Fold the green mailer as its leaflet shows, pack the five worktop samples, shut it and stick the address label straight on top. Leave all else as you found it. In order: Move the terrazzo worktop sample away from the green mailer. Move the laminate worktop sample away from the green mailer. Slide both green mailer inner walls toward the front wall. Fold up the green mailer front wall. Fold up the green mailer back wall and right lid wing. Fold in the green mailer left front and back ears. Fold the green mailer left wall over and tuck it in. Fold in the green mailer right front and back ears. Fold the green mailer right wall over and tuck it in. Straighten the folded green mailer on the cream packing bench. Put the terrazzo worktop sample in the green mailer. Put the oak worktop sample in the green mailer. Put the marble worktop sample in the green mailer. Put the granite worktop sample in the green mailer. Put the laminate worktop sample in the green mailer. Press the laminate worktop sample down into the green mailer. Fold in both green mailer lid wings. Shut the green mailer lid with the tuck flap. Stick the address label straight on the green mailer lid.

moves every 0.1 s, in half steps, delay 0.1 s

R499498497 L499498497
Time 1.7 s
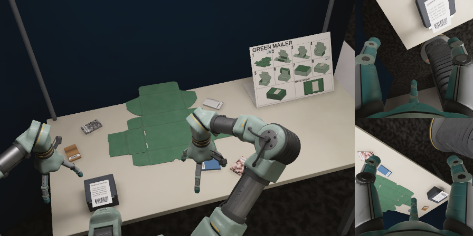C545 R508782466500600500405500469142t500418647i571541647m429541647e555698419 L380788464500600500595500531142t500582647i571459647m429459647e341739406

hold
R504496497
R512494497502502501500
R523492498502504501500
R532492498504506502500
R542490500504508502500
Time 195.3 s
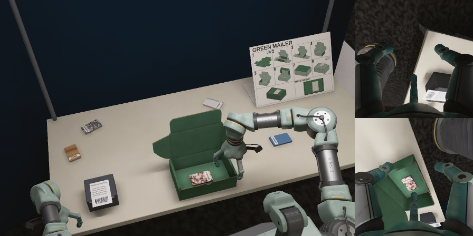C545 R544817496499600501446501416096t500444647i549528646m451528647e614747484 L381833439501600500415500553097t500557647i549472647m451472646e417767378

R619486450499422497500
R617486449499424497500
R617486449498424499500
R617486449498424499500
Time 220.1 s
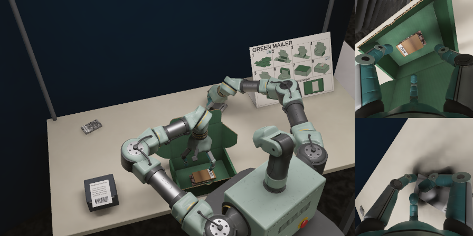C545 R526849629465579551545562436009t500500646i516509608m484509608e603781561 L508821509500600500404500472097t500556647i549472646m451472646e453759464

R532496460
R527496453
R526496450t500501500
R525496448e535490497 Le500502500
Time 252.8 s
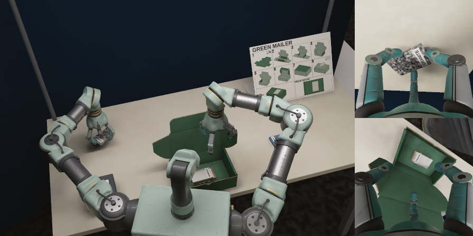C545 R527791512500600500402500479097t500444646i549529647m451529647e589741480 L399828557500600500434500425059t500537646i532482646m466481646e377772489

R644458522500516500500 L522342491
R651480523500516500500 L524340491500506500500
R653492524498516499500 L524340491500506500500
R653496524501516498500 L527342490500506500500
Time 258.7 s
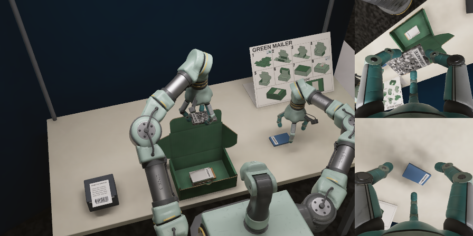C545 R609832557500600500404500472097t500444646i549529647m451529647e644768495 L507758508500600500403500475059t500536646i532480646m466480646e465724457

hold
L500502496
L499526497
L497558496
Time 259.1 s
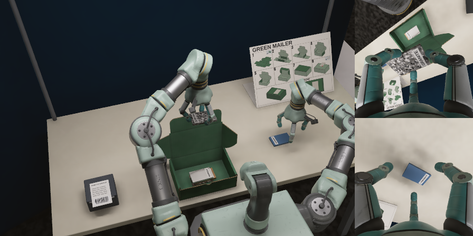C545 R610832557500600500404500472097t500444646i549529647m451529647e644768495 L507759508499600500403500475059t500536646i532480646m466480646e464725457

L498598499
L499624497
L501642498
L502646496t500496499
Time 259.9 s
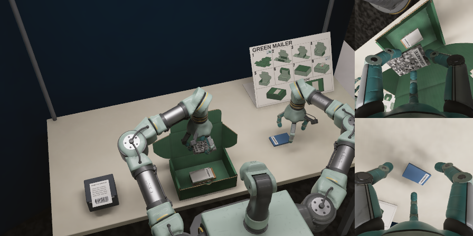C545 R609832557500600500404500472097t500444646i549529647m451529647e644768495 L508809508499600500403499475059t500536646i532480646m466480646e451756467

L499640497
L499632497m514504497e492604512
L500618496501500498500
L500602496
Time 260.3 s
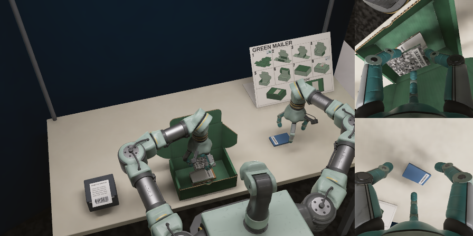C545 R609832557500600500404500472097t500444646i549529647m451529647e644767495 L508829509500600500403500474059t500536646i532480646m466480646e449773469

L499580497
L499556497
L499530497
hold
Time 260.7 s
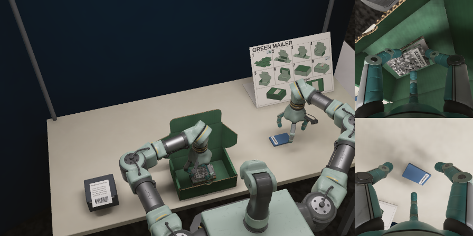C545 R609832557500600500404500472097t500444646i549529647m451529647e644767495 L508841508500600500403500474059t500536646i532480646m466480646e449782469

hold
hold
R488514507 Lt500497500i489503498m511503498
R479532517 Lt500499500i496501500m504501500
R471548524500502500500 Lt500501500i501500500m499500500
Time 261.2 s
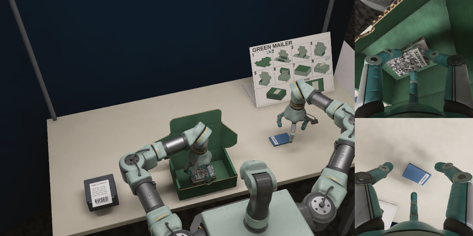C545 R609834557500600500404500472097t500444646i549529647m451529647e642768496 L508841508500600500403500474059t500536646i532480646m466479646e449782469

R470556526 L499496497t500502500i502499500m498499500
R475554519 Lt500503500i503498500m497498500
R484548510 L499490497t500504500i503497500m497498500
R493540501 L499474497t500513500i510494500m490494500
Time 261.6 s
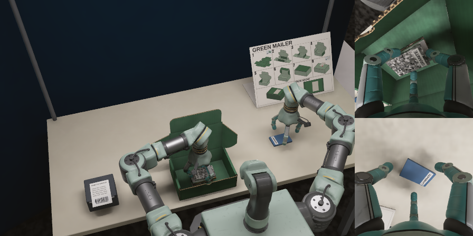C545 R604843562500600500404500472097t500444646i549529647m451529647e636774500 L508841508500600500403500474065t500538646i535479647m463478647e449782469

R496536498 L499452497t500517500i514493500m488493500
R499522497 L499424497m490495500
R499510497 L499408497t500508500
L499408497
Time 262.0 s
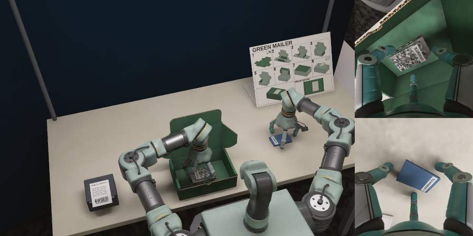C545 R604849562500600500404500472097t500444646i549529647m451528647e636777500 L508833508500600500403500475094t500555646i547472647m452472647e449775469

L499424497
L499452497
Ri500499500 L499476497
hold
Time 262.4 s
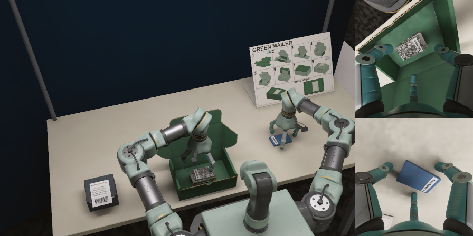C545 R604849562500600500404500472097t500443646i549529647m451529647e636777500 L508821508500600500403500474096t500556647i549472647m452472647e449768469

Rm500499500
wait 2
Rt500508500i493496500m507496500
Rt500512500i490494500m510494500
Ri490494500m510494500
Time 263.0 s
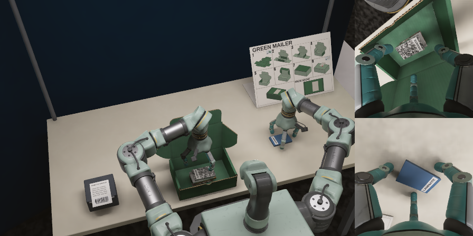C545 R604849562499600500404499472087t500450646i545526647m455526647e636777500 L508821508500600500403500474096t500556647i549472647m452472647e449768469

Rt500511500i490494500m510494500
Rt500511500i490494500m510494500
Rt500501500i498499500m502499500
Rt500504499i493496499m507496499
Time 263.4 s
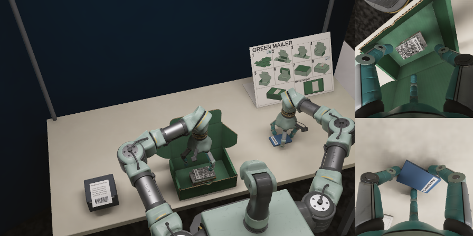C545 R604849562499600500404499472064t500461646i535520647m465520647e636777500 L508821508500600500403500475096t500556647i549472647m452472647e449768469

Rt500508498i489494497m511494497
Rt500511498i487492497m513493497
hold
Rt500507499
hold
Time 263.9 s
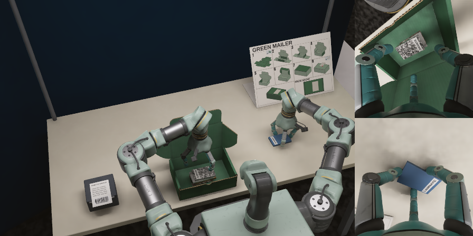C545 R604849562500600500404500472059t500464646i533519646m467519646e636777500 L508821508500600500403500475096t500556647i549472647m452472647e449768469

hold
Ri489494497
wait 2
R499486497 L496468498501500498500t500491500i493504500m507504500
R499472497 L494436499502502496500t500487500i490506500m510506500
R499450497 L491396500503502495500t500488500i490506500m510506500
R497430496 L487370498502504492500t500498500i497502500m503502500
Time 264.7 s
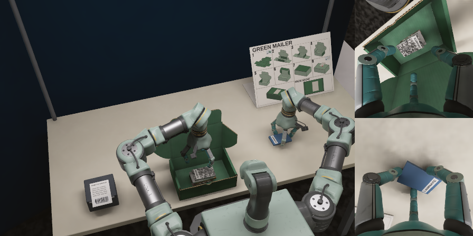C545 R604846562500600500404500472059t500463646i533519646m467519646e636775500 L507812509502600501403502475077t500545647i541476647m460477647e449763468

R494406493 L485354499502504490500t500495499i492504499m508504499
R491386491t500507498i488495497 L482350500504508486500t500499500i499501500m501501500
R487366490 L469354505508512477500t500495499i494503499m506503499
R482354487 L452364508512518466500t500500501i500500501m499500500
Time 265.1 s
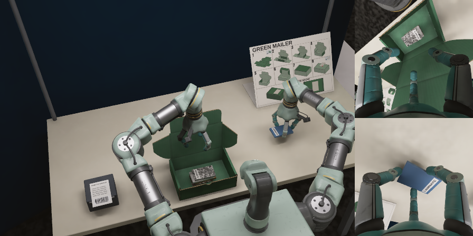C545 R603829562500600500404500472059t500464646i533519646m467519646e637766499 L504788510510599503403510479068t500542646i537479646m464479646e447748463

R476346484 L431390514518524453500
R472346480 L418420519525530443500i501499500
R465352466 L410454522531532439500
R455362450 L409478523534532438500
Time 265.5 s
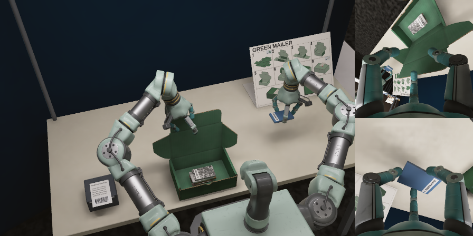C545 R598803559500600500404500472059t500464646i533519646m467519646e634751497 L493772513540591511409541498069t500542647i536479647m463479646e434751455

R444386422 L410492522537528440500
R434412400 L412500522540526439500
R426446381 L412506522543524441500
R421470372m512495497 L412512522546522440500
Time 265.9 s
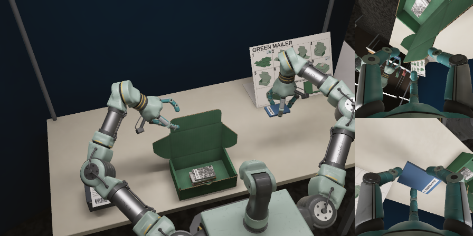C545 R588787544500600501404500472059t500464646i533519646m467519646e635742492 L479771518572567519431568525069t500542647i536479646m463479646e422767448

R418488370 L412524522548518441500
R412496372 L416542524547516443500
R401498382497502501500 L428572521541512451500
R387500398 L442596515534508461500
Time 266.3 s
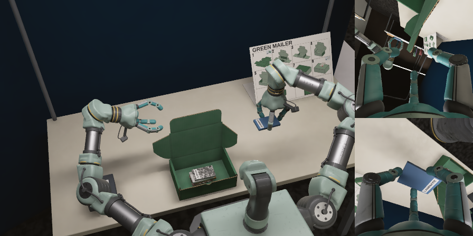C545 R570785520500600501404501473059t500464646i533519646m467519646e635741492 L463779523592529524462576552069t500542647i536479646m463479646e418785444

R370500423e408488536 L463600509524504474500
R358500446 L478584505517502484500
R350500471 L491550500
R348504490 L496522498
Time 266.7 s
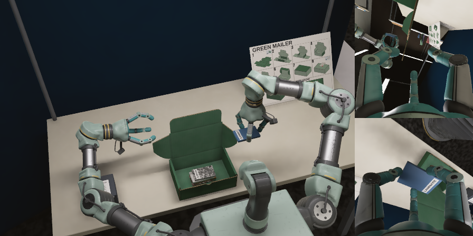C545 R549786512501600500404501473059t500464646i533519646m467519646e617739498 L459791524595518525470575560069t500542647i536479646m463479646e419796442

R352520500i488496497m512496497 L502504496
R360540502
R381572499502502501500
R403602494
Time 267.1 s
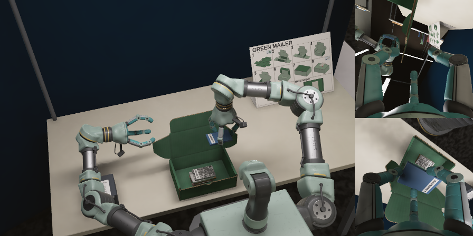C545 R524792513501600500404501474059t500464646i533519646m467519646e593741503 L459792524595517525470574560069t500542647i536479646m463479646e419797442

R433626488
R457638484
R475640484 L505496498
R484636486
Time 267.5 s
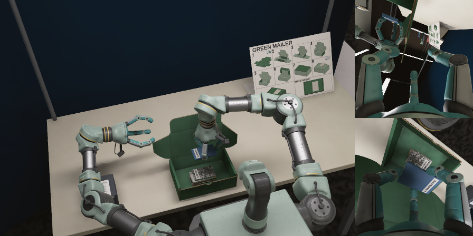C545 R514815511501600500403501474059t500464646i533519646m467519646e585756507 L459792524595518525470574560069t500542647i536479646m463479646e419797442

R491622491
R496606494
R502582496
R504558497
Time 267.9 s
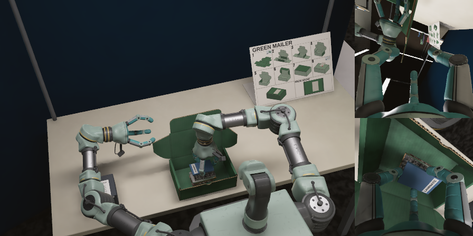C545 R513834510501600500403501474059t500465646i533519646m467519646e583769509 L459792524595518525470574560069t500542647i536479646m463479646e419797442

R503532499
hold
R503502499
Ri487496497m513496497
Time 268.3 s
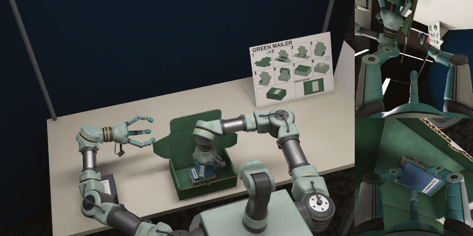C545 R513839510500600500403500474059t500465646i533519646m467519646e583772509 L459792524595518525470574560069t500542647i536479646m463479646e419797442

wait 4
L507496499
hold
L507496499
L505496498
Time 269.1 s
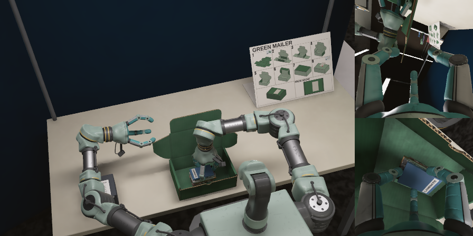C545 R513839510500600500403500474058t500465646i533519646m467519646e583772509 L459792524595518525470574560069t500542647i536479646m463479646e419797442

hold
hold
Rt500504499i491497498m509498498 L504496495500498500500
R501496498t500501500i497499500m503499500 L503496495
Rt500499500i501500500m499500500
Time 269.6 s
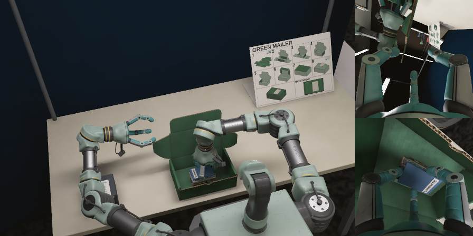C545 R513839510500600500403500474060t500464646i534520646m466520646e583772509 L459792524595518526470574560069t500542647i536479646m463479646e419797442

R501494498t500498500i502501500m498501500
R503490499t500497500i503502500m497502500
R503482499t500495500i504503500m497502500 L504498497
R504458497t500486500i511506500m490506500
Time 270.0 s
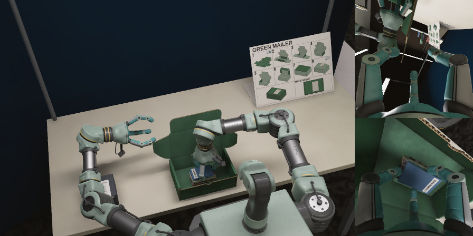C545 R513838510500600500403500474066t500461646i536521646m464521646e583772509 L459792524595518526470574560069t500542647i536479646m463479646e419797441

R504432497500498500500t500483500i512507500m488507500
R501410498504488502500i510506500
R502406496507474503500t500493500
R500430496513454506500
